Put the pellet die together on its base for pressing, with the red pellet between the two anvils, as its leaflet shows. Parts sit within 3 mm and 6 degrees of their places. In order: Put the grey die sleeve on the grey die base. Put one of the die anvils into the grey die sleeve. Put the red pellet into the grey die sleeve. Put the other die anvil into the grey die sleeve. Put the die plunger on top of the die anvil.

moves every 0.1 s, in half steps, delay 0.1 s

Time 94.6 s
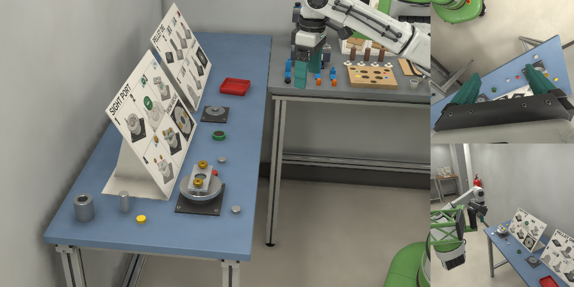C532 R559642554500600500453500412094e631619537

hold
B502503502
B506510506
B512518511
B518527517
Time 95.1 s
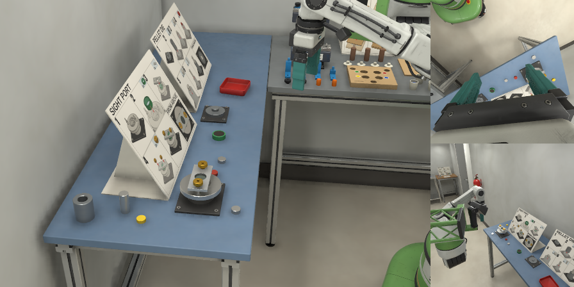C532 R556642550500600500454500411094e629619535

B523536523
B527543527
B531549531
B534553533
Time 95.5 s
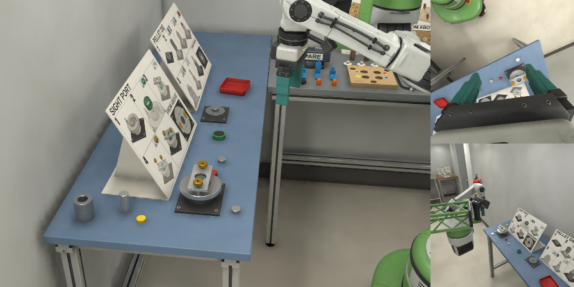C532 R542642529500600500460500408094e617619521

B535555534
B535556535
B534555535
B532552532
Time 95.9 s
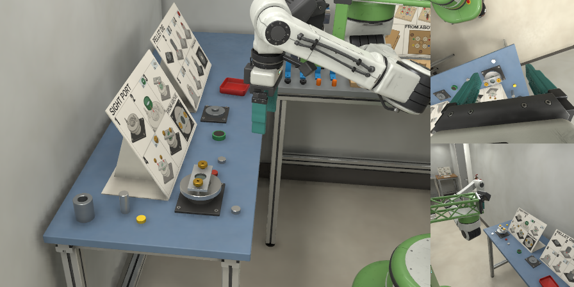C532 R525642496500600500470500405094e601619496

B530546529
B526540525
B521533521
B515524515
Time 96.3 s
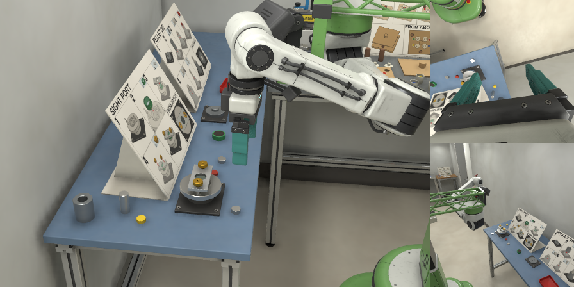C532 R514642469500600500478500402094e589619474

B509514509
R501498503
hold
hold
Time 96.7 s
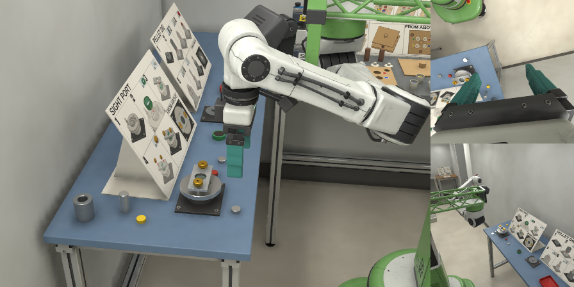C532 R511642461500600500481500402094e585619466

hold
R490516507500500500484e502496501
R479534512e496498500
R464558521e483524494
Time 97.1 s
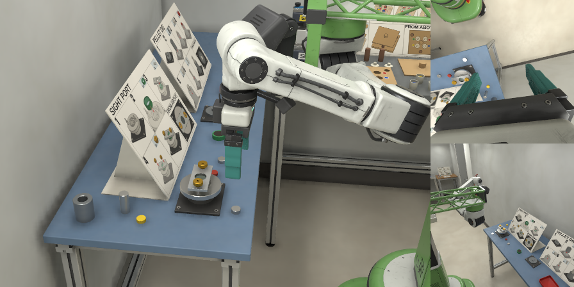C532 R510644462500600500481500402094e585619466

R454576528
R446586532
R440584534
R436578539
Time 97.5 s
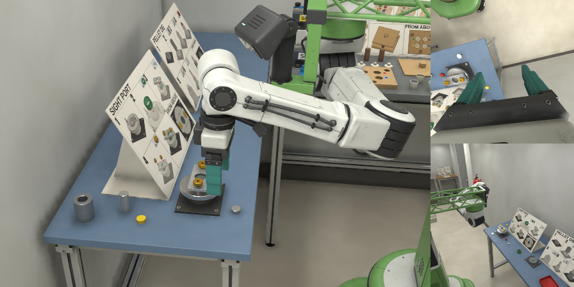C532 R500660468500600500481500402078e579626465

R433574542e441534500
R427568544e437528502
R425562545
R420556550
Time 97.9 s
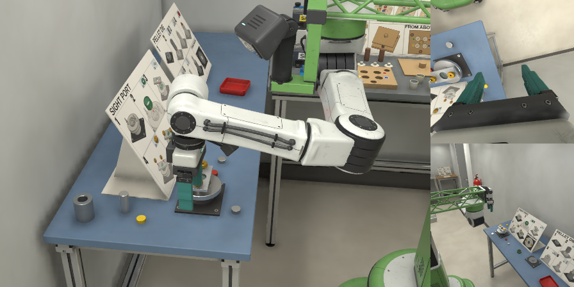C532 R485675477500600500481500402078e567634465

R417548552e413538518
R414540553e410546525
R413534555e406546532
R412526554e406534538
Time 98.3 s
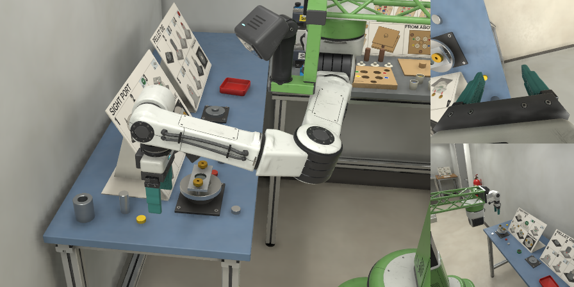C532 R467685487501600500481501402078e548642468

R411522556
R410516558
R408514557
R408512557
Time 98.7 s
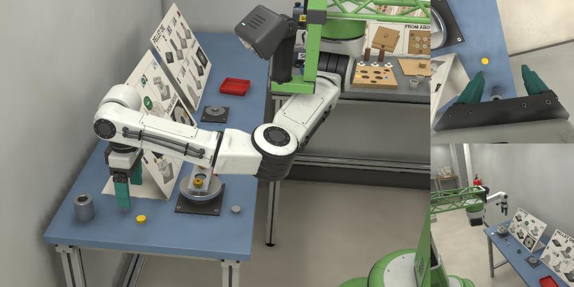C532 R448690499501600500481501402078e528647477

R408512557
R408512557
R408514557
R414518553
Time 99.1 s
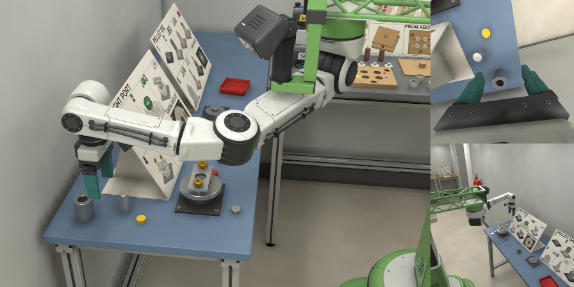C532 R429693511501600501481501402078e510646490

R427522546e440490574
R454526528e466492546
R480526511
R496516500
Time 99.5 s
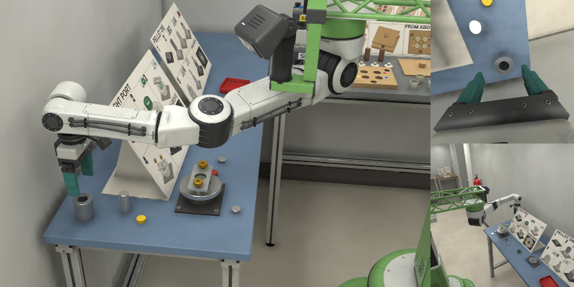C532 R416699519501600500481500402078e497644505

hold
R501498498
hold
hold
hold
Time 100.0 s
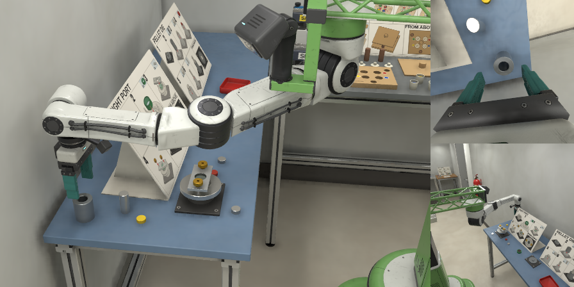C532 R416700519500600500481500402078e497645505

hold
R501498498
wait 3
R502518496500500500486
R502538495
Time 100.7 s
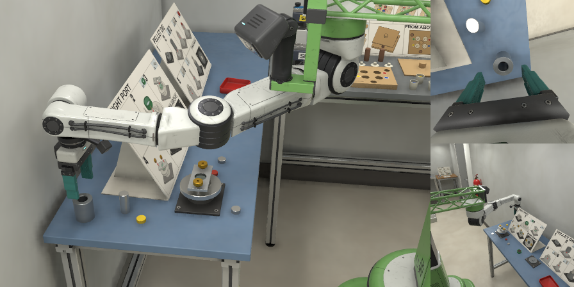C532 R416700519500600500481500402078e497645505

R502554495
R501556498
R500548500
R499530502
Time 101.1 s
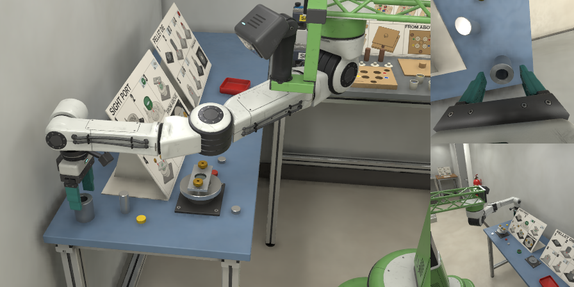C532 R416710518500600500481500402066e498650506

R500512500
R500504500
hold
hold
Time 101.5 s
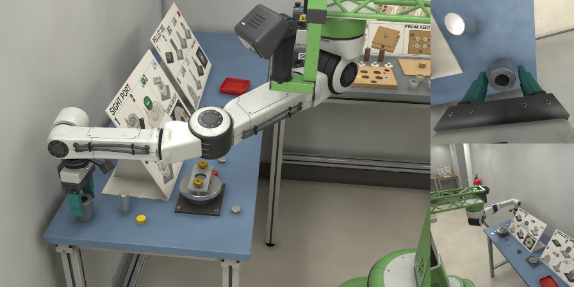C532 R416714518500600500481500402064e498653506

R500498500500500500460
R500498500500500500460
R502498501500500500460
hold
R500500500500500500460
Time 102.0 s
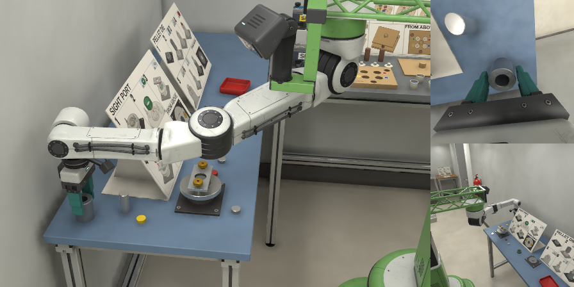C532 R416714518500600500481500402052e498653506

R500500500500500500460
R500500500500500500490
R500500500500500500490
R500500500500500500490
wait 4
R500478500
R500452500
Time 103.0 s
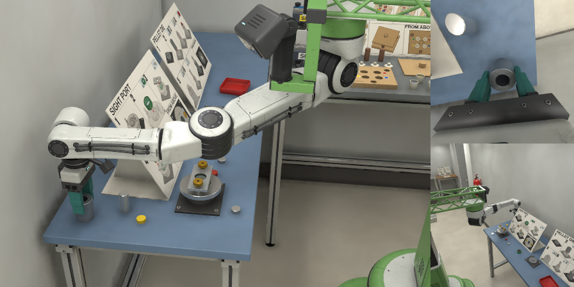C532 R416714518500600500481500402049e498653506

R502412501
R510386502
R531380505e516464470
R552392506e526488461
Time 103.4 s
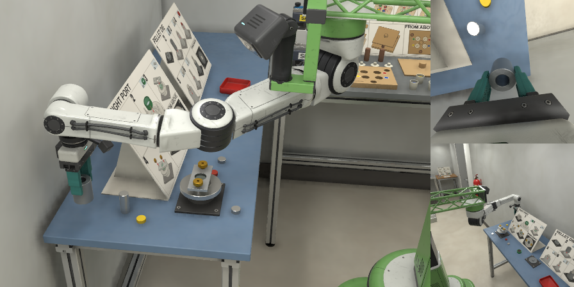C532 R418696518500600500480500402049e498646504

R576418511e544504447
R596440515e554504439
R610466515e568508432
R616482515e568506437
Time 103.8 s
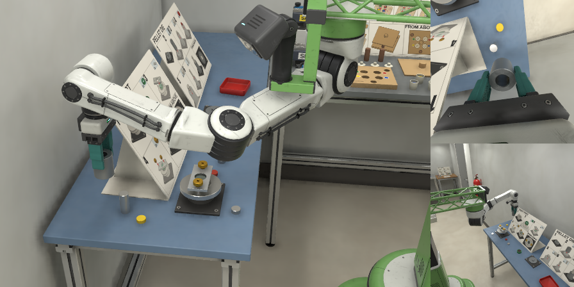C532 R434681521499600500481499402049e507645493

R619494519e571504440
R619496519e570500446
R618498521e570506453
R616498524e564506461
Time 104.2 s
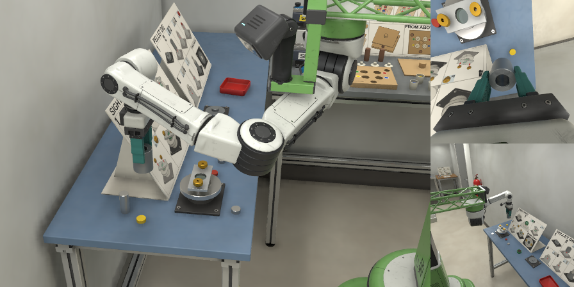C532 R459680525499600499481499402049e521646481

R612498538e551502470
R607496551e535506481
R593496571e506504496
R576496589e475492513
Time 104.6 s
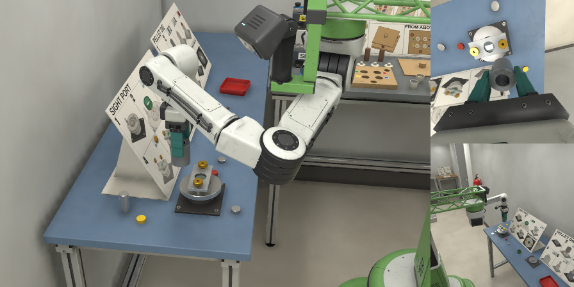C532 R481680534499600500481500402049e532648475

R556498604
R539496612
R528496618
R521496619
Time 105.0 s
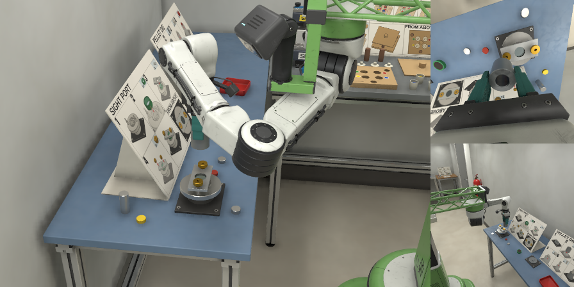C532 R492680555500600499481499402049e522647480

R516496619
R516496619
R517496618
R517496618e426466605
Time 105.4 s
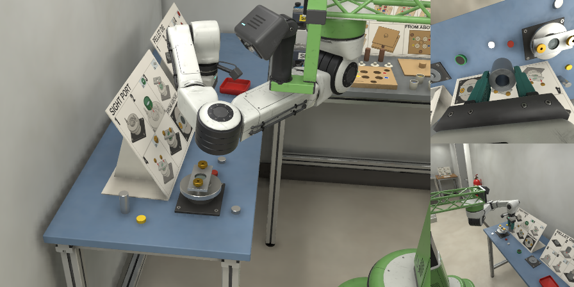C532 R495680580500600499481500402049e502645499

R515496617e436428603
R515496617e448408604
R515496617e456436612
R515494617e463468620
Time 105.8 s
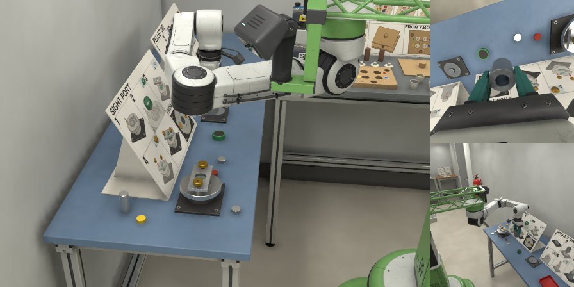C532 R498680605500600499481499402049e488633521

R515494617e472488625
R515494617e480494622
R515500617e488498622
R516508615e496500615
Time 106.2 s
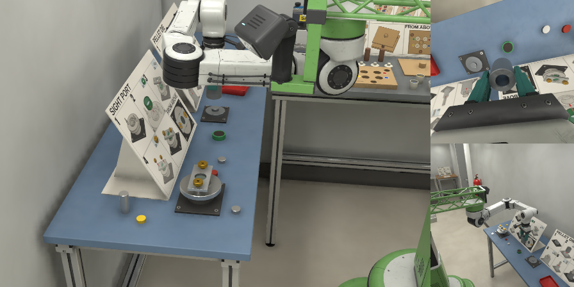C532 R501680629500600500481500402049e481629547

R514526610e503510609
R512544600e508522598
R508568574e508536570
R505578546
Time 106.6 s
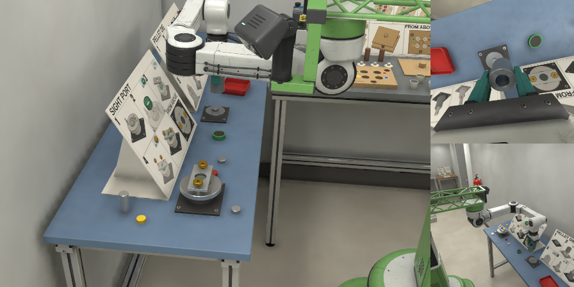C532 R504688651500600500481500402049e481631570

R501568522
R500544509
R498520499
hold
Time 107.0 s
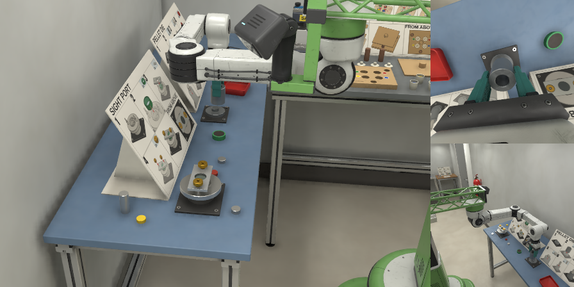C532 R504701656500600500481500402049e482639576

hold
hold
R496502505
R490510508
R490514507
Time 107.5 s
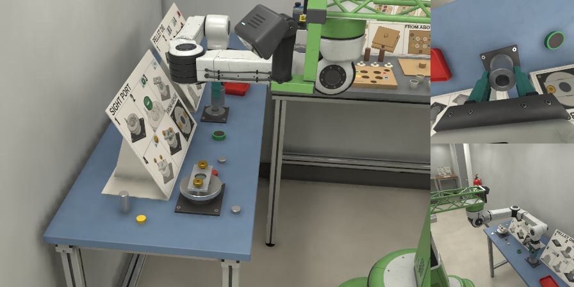C532 R504702656500600500481500402049e482640576

R494514504
R497516501e501504503
R500516500e500502500
R501512498
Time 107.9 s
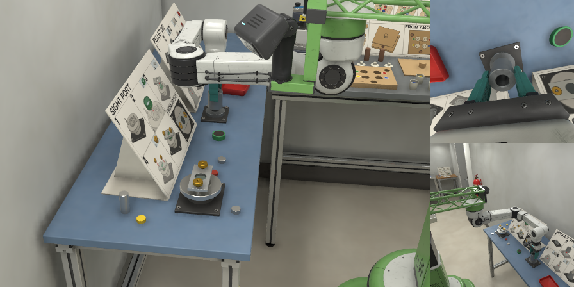C532 R502706657500600500481500402049e483643577

R500508500
hold
hold
hold
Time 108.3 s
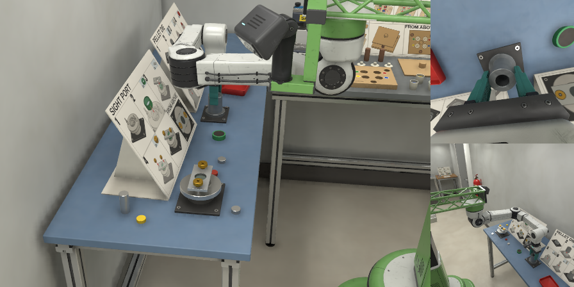C532 R502709657500600500481500402049e483644577

R500500500500500500517
hold
hold
hold
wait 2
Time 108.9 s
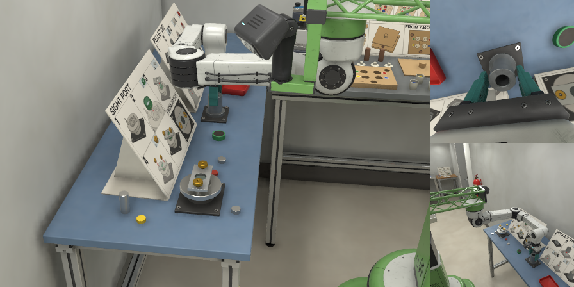C532 R502709657500600500481500402064e483644577

hold
hold
R503478499
R502458495500500500482
R503446469
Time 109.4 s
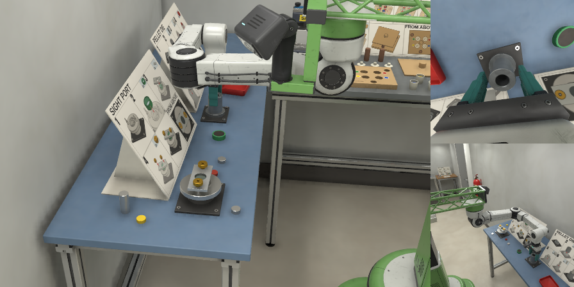C532 R502708657500600500481500402066e483643577

R505452436500502500500e488470440
R506470408e488480415
R508490396500502500500e491490399
R509504388498502499500e497500395
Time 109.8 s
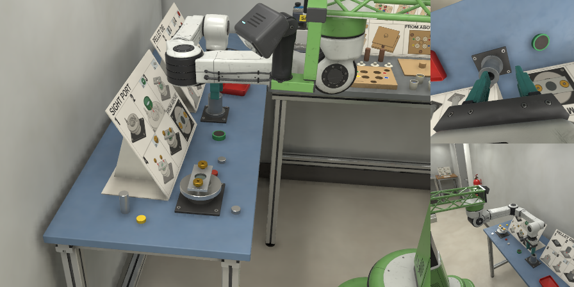C532 R503698645500600501480500402049e481638566

R511502389498504499500e503500392
R511504389498504499500e510504390
R509504388e518502387
R510506386498502499500e527500387
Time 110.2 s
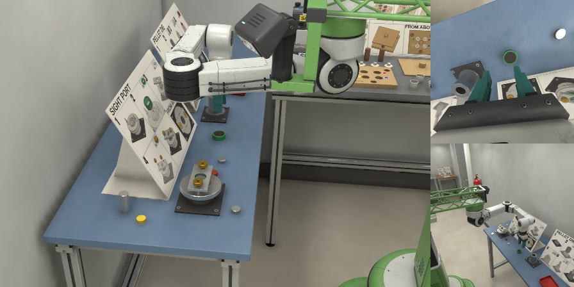C532 R505699622500600501477500403048e481638543

R509504388498504499500e535496384
R509504388e546508378
R509504388500504500500e563540377
R509504388e577552379
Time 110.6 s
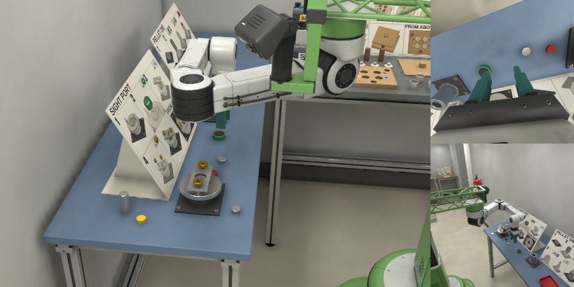C532 R507700598500600500475500403048e489638518

R509504388498504499500e589550382
R509502388
R509504388498502499500
R509504388498502499500e626510397
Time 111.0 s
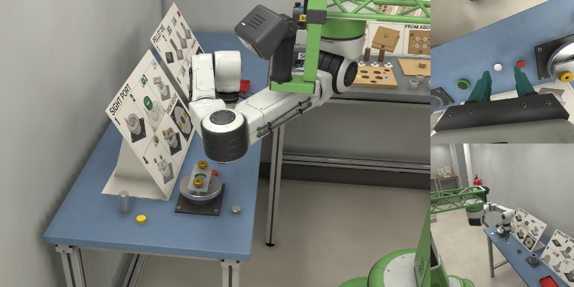C532 R509701575500600500473500404048e508648492

R509504388500504500500
R509504388
R509504388498502499500
R508508390498504499500
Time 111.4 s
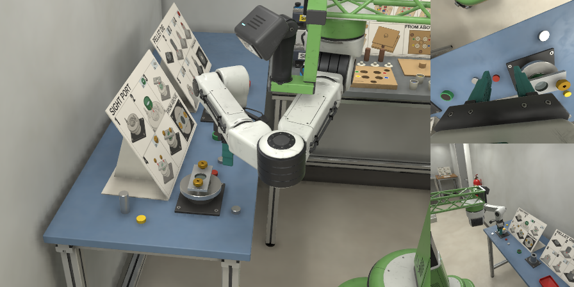C532 R512702551500600501471501404048e538649472

R509514392
R509526403e620496482
R506538419497502501500
R504540453
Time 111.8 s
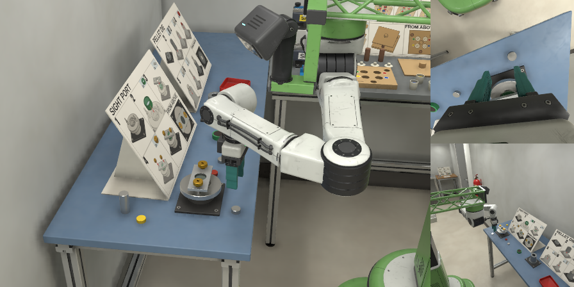C532 R514705529500600501469501405048e567648465

R501536483
R499522497500500500500
R500506500
hold
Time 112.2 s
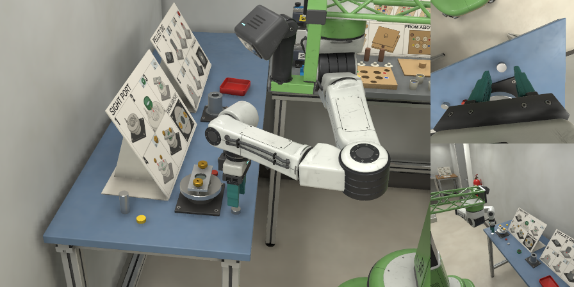C532 R514712523500600500468500405048e574651466

hold
hold
R500500500
hold
R499502502
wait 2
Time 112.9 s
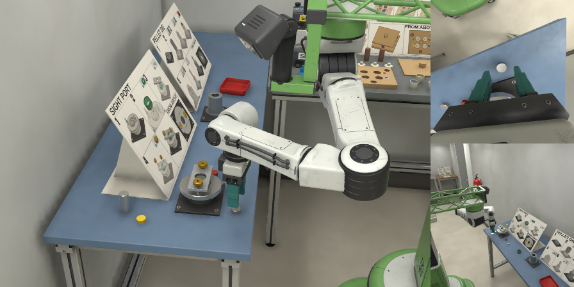C532 R514712523500600500468500405048e574651466

hold
R502520501500500500491
R502540501
R501544503
R502534501
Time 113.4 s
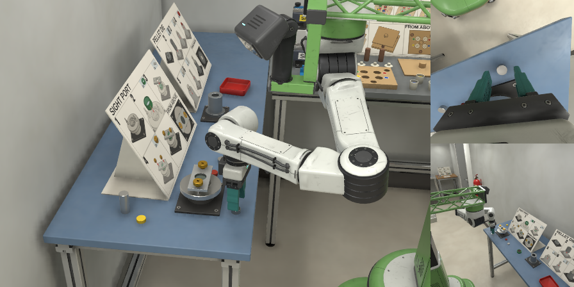C532 R514717523500600500468500405048e574653466

R500518500
hold
hold
hold
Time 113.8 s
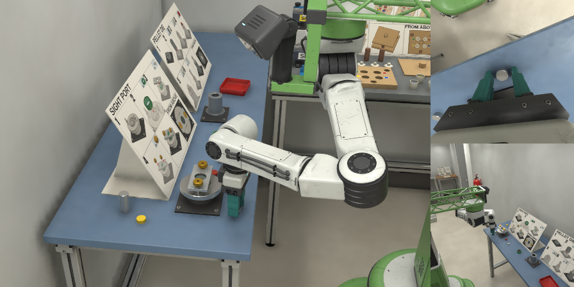C532 R514721523500600500468500405039e574656467

hold
hold
R500500500500500500461
hold
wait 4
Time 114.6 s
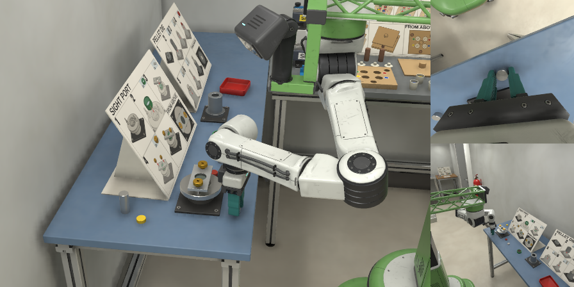C532 R514721523500600500468500405025e574656467

hold
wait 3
R502478501
R501452503
R500424515500502500500
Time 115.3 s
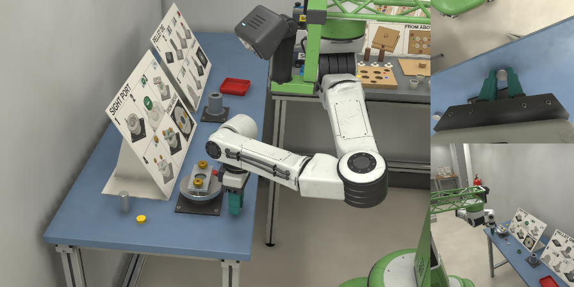C532 R514720523500600500468500405023e574655466

R497408531500506500500e458446492
R494412557500508500500
R494428581500512500500
R493454602501514498500
